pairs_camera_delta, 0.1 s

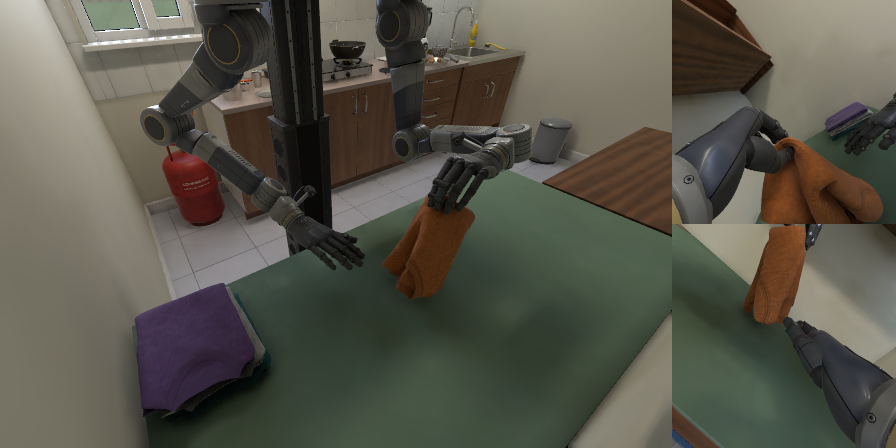R -5 99 747, 38 88 29, 65 -3 -76, 30, tips 56 104 74, 26 143 97, 5 153 102, -17 145 97, -40 123 85. L 195 -39 590, -54 84 7, 56 29 78, 1, tips 15 -42 123, 21 -57 125, 5 -57 125, -13 -52 122, -28 -54 109. Base. Camera 1354, -2 -79 -61

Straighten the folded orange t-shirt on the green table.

R: position x=+0 y=+0 z=+0 grip=-1 thumb thumb_x=-1 thumb_y=+0 thumb_z=+0 index index_x=+0 index_y=+0 index_z=-1 middle middle_x=-1 middle_y=+0 middle_z=+0 ring ring_x=+0 ring_y=+0 ring_z=+0 little little_x=+0 little_y=+0 little_z=+0 | L: position x=+0 y=-15 z=-14 rotation rx=-1.3 ry=-2.9 rz=-0.3 grip=-1 thumb thumb_x=+2 thumb_y=-14 thumb_z=-6 index index_x=-1 index_y=+9 index_z=-4 middle middle_x=+0 middle_y=+5 middle_z=-2 ring ring_x=+0 ring_y=+0 ring_z=+0 little little_x=+0 little_y=+0 little_z=+0 | base forward=+0 left=+0 turn_left=+0.0
